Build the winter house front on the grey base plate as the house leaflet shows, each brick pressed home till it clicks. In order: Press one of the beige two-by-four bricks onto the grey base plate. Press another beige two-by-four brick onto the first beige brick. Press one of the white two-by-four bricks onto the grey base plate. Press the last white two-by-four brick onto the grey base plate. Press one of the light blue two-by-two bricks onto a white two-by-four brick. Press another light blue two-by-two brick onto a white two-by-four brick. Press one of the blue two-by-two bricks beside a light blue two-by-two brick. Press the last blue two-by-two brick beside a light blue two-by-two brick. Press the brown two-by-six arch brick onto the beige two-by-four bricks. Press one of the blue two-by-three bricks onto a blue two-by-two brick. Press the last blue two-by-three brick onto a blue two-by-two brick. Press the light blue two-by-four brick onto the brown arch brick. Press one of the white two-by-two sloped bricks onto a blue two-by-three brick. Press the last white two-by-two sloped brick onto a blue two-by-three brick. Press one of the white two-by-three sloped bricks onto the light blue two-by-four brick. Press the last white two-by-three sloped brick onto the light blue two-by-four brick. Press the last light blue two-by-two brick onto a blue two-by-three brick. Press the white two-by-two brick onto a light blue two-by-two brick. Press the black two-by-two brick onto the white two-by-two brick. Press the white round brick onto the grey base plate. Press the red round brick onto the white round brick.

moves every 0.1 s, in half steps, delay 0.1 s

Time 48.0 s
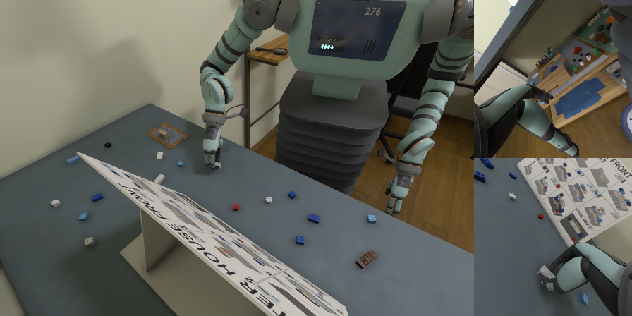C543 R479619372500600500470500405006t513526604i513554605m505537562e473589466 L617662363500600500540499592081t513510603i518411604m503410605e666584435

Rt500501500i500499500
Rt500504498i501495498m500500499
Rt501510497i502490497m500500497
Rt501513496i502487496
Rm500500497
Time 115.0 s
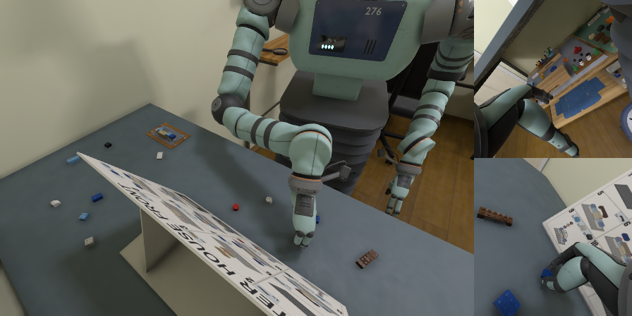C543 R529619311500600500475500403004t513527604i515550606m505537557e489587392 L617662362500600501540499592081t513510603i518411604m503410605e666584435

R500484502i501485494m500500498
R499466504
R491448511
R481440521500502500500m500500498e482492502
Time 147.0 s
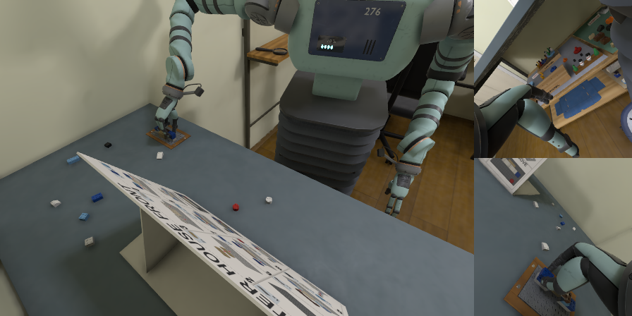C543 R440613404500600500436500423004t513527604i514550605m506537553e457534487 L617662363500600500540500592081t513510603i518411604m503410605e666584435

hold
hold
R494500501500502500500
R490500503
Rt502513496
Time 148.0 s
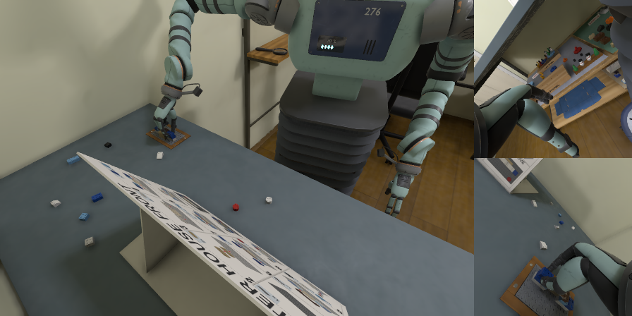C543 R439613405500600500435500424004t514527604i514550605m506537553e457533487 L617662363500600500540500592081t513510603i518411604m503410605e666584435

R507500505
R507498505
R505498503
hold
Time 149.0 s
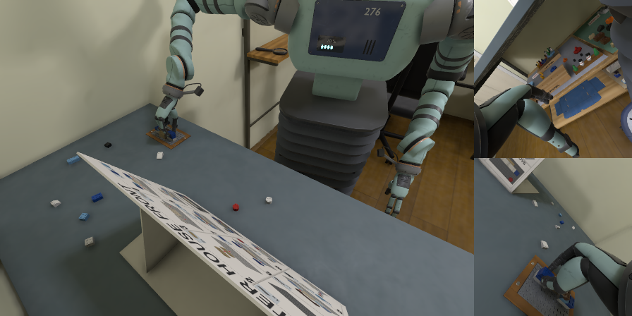C543 R440613405500600500435500424003t514528604i513550605m506537553e458534488 L617662363500600500540500592081t513510603i518411604m503410605e666584435

R500508498t505535480
R500510498i508466478m500500499
R500514498
R500514500
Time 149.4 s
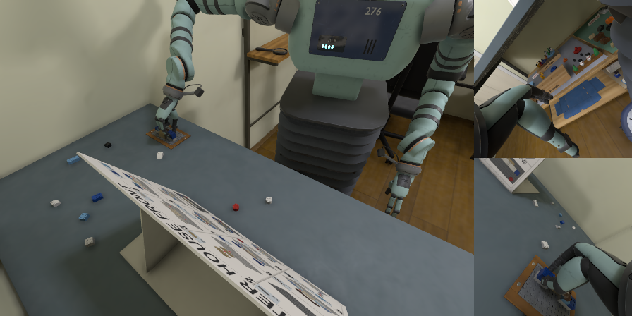C543 R440614405500600499435499424003t513528604i513549605m506537553e458535487 L618662363500600500540500592081t513510603i518411604m503410605e666584435

R500514500
hold
hold
hold
R500504500t504530485i506471484
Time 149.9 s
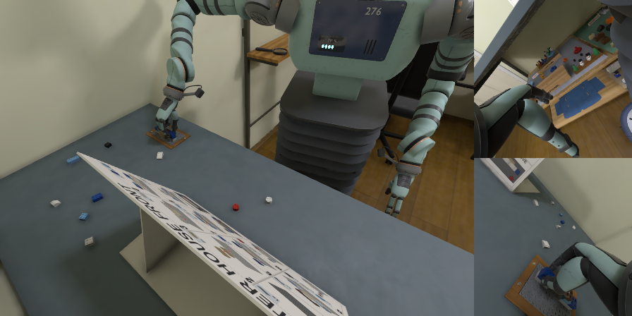C543 R440615405500600499435499424003t513528604i513549605m506537553e458535487 L618662363500600500540500592081t513510603i518411604m503410605e666584435

R500498498t502521492i504480491
R500498498t500507498i501493498
Rt500499500i500501500
hold
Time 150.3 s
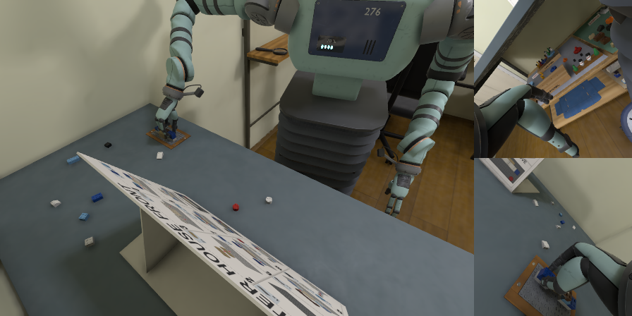C543 R440614405500600500435500424004t513526604i513550605m506537553e458535487 L617662363500600500540500592081t513510603i518411604m503410605e666584435

Rt500499500i500502500
Rt500499500i500502500
Rt500497500i500503500
Rt501497499
R502496500i500501500m500500502
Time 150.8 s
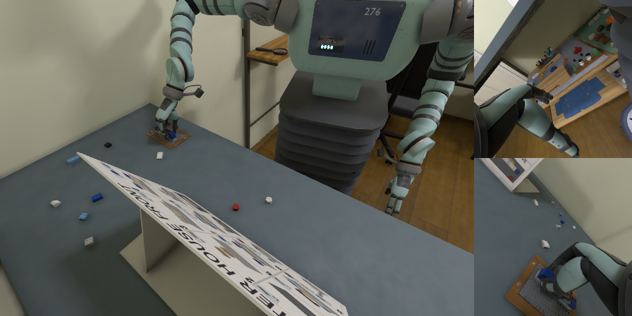C543 R440615405500600500435500424008t513524604i513553605m506537553e458535487 L617662363500600500540500592081t513510603i518411604m503410605e666584435

R502488500t500499500i500501500m500499505
R502480500
R503478504
R503478508t500501501m500500502e505478507
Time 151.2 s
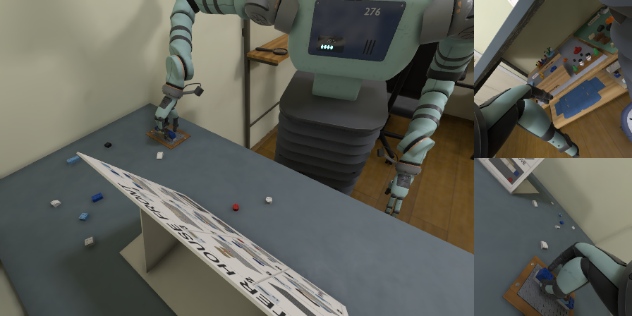C543 R440613405500600500435500424011t513522604i513555605m506536556e458533488 L617662363500600500540500592081t513510603i518411604m503410605e666584435

Rm500500502
hold
Rm500500502
Rt500504500i500498500m500500504
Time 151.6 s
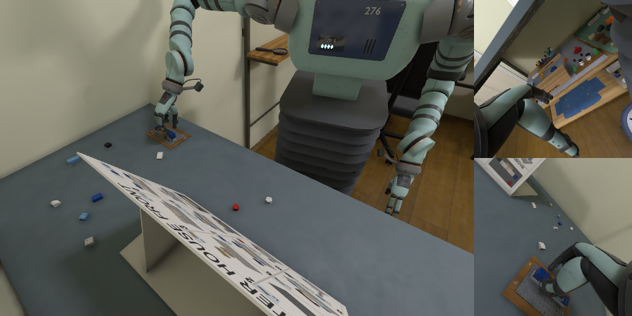C543 R440610406500600500435500424010t513523605i513555605m506536559e458531489 L617662363500600500540500592081t513510603i518411604m503410605e666584435

R500496500t500506500i500496500
Ri500496500
Rt499506500i500495500
Rt499506500i500495500
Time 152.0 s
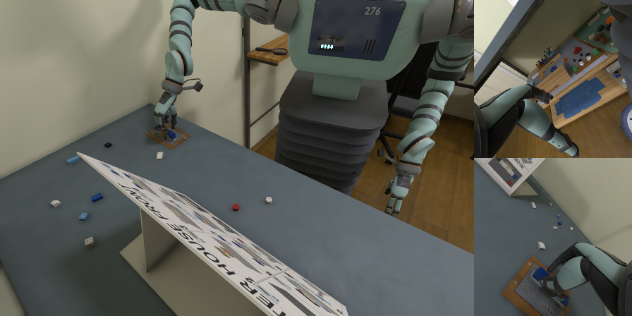C543 R440610406500600500435500424003t513528605i513552605m506536562e459531489 L617662363500600500540500592081t513510603i518411604m503410605e666584435

Rt500506500i501495500
Rt500506500i500495500
Ri500495500
Rt500502499
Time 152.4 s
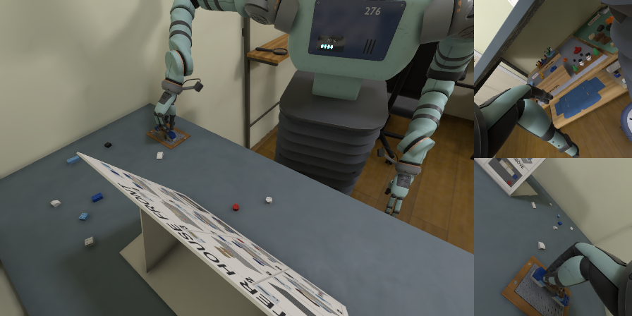C543 R440610406500600500435500424000t513534605i514546606m506536563e459531489 L617662363500600500540500592081t513510603i518411604m503410605e666584435

R502500500t500507498i501494498m500500499
R502502500i501493498m500500497
R500506498i501495498
R500512498m500500497
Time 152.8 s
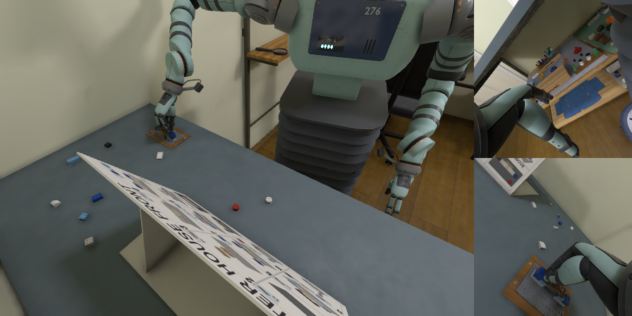C543 R440611406500600500435500424000t512536605i514544606m506536561e459531489 L617662363500600500540500592081t513510603i518411604m503410605e666584435

R500518500t501504499i501498499
R500524502t501503499m499500500
R500524502i500501500m500500502
Rm500500503
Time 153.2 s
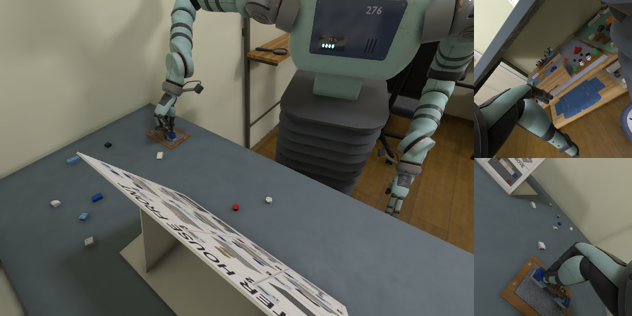C543 R439611406499600499435498424000t512533606i514541605m505536559e458532488 L618662363500600500540500592081t513510603i518411604m503410605e666584435

hold
hold
hold
R503516504
R505508503
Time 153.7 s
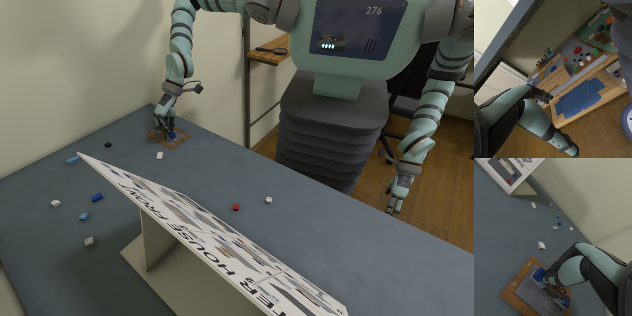C543 R439611406499600499435498424000t512532606i514540605m505536562e458532488 L618662363500600500540500592081t513510603i518411604m503410605e666584435

R504500501
R504490499m500500501
R503478495
R506474487
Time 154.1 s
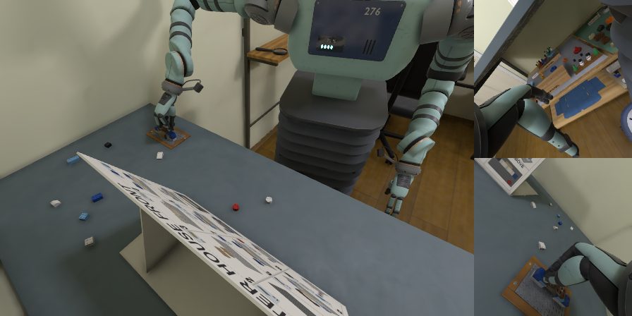C543 R440610406500600500435500424000t512533606i514542605m505536562e459531489 L617662363500600500540499592081t513510603i518411604m503410605e666584435

R509486464e475488465
R513500444e460494443
R511506434500498500500t500500499i499504501e459504435
R509508434t501493499i499511501e464518440
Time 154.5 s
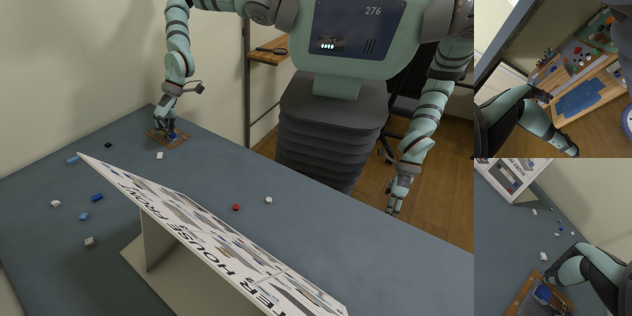C543 R442609397500600500435500424000t512533605i514542605m505536563e454529482 L617662363500600500540500592081t513510603i518411604m503410605e666584435

R509506444t500488499i498518501
R510502458t500488500i498517501
R509502477t500492500i499509499
hold
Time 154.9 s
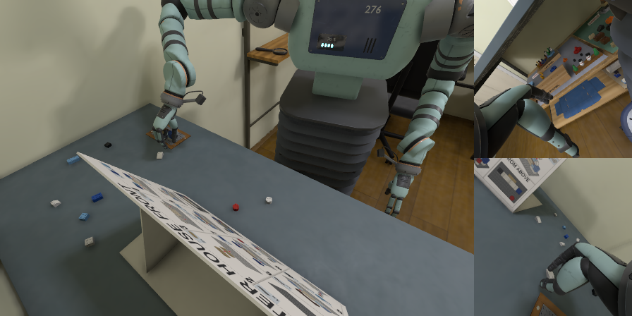C543 R444611386500600500436500424012t512522605i512557607m505536563e449536472 L617662363500600500540499592081t513510603i518411604m503410605e666583435

Ri500500499
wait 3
R502496500
R504496497
hold
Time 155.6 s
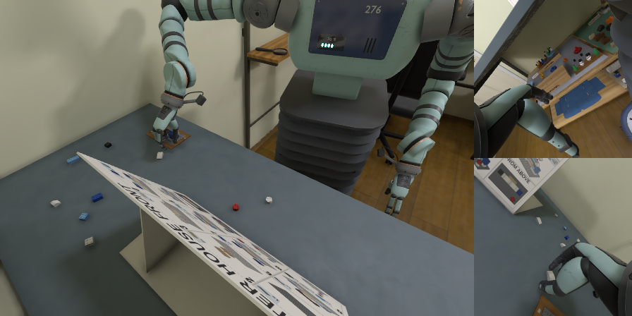C543 R444611386500600500436500423014t513520605i512558606m505536563e448537471 L617662363500600500540499592081t513510603i518411604m503410605e666583435

hold
hold
B500500503
B499501513
B497502528
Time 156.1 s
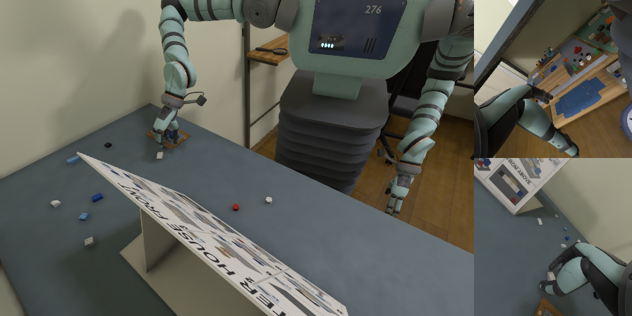C543 R445611384500600500436500423014t513520605i512558606m505536563e448537471 L618662363500600500539499592081t513510603i518411604m503410605e666583435

B496502541
B495502552
B494503562
B493504568
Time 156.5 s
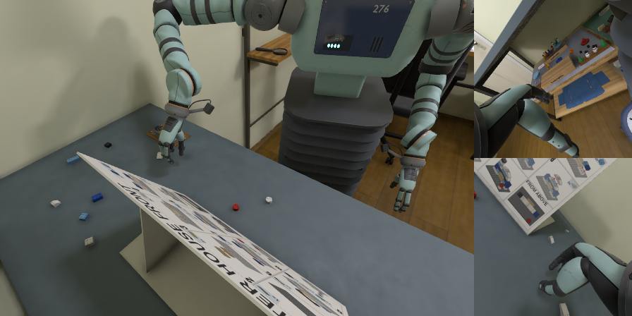C543 R453611368500600500447500415014t513520605i512558606m505536563e446537457 L628662370500600500526499596081t513510603i518411604m503410605e666583447

B493504571
B494504571
B494503568
B494503563
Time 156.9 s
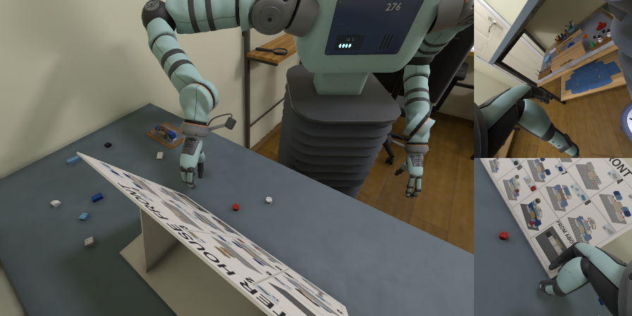C543 R472611345500600500467500406014t513520605i512558606m505536563e445537430 L642662385500600500505500600081t513510603i518411604m503410605e662583467

B495503554
B496502542
B497502528
B498501515
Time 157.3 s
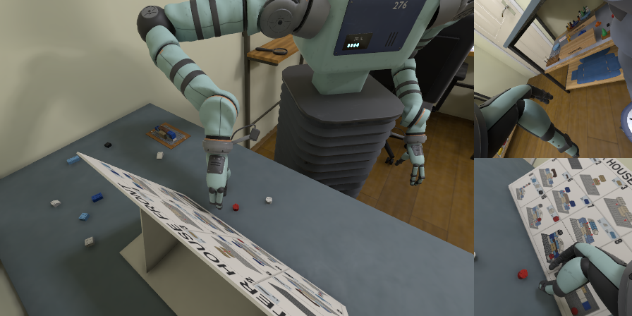C543 R487611332500600500482500402014t513520605i512558606m505536563e448537409 L649662397500600500490500599081t513510603i518411604m503410605e656583483

hold
hold
hold
hold
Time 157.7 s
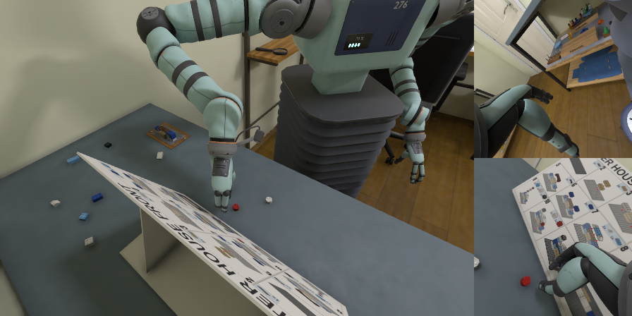C543 R489611330500600500483500401014t513520605i512558606m505536563e449537406 L650662398500600501488500599081t513510603i518411604m503410605e655583485

hold
hold
R502494502 L500502502
Re499490496 L500510502e490510501
R500496500e499486492 L502518500e486520500
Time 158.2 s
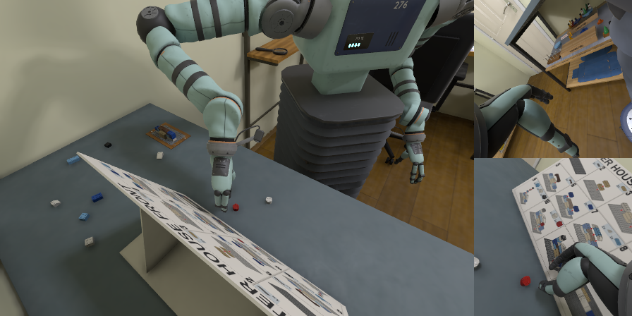C543 R489610331500600500483500401014t513520605i512558606m505536563e449537406 L650663398500600501488500599081t513510603i518411604m503410605e655584485

Re501480490 L502524500e488524500
Re503476490 L502526500e490524499
Re503486495 L502530502e490528497
Re503510508 L500532502e490530497
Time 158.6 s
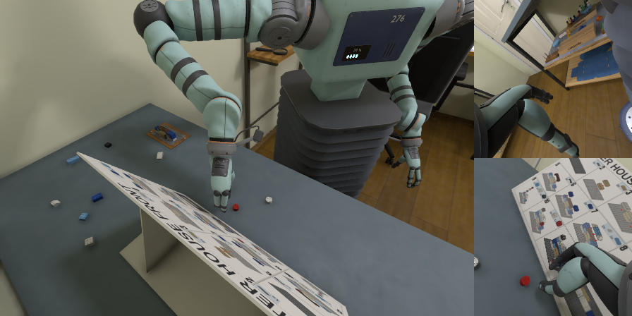C543 R489610330500600500483500401014t513520605i512558606m505536563e449533405 L650669398500600501488499599081t513510603i518411604m503410605e653588485

Re498534518 L500532500500500500500e491530495
R502496500e499544522 L500528500e491526495
Re499540520 L500526500e492524497
Re500534516 L502522500e494520497
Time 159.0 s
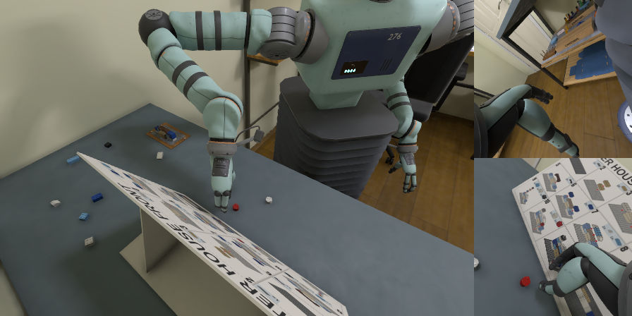C543 R489611330500600500483500401014t513520605i512558606m505536563e450539408 L650677398500600501488499599081t513510603i518411604m503410605e651595484

R500498502e500526512 L502514500e494514497
Re501514506 L502506500e494508499
hold
hold
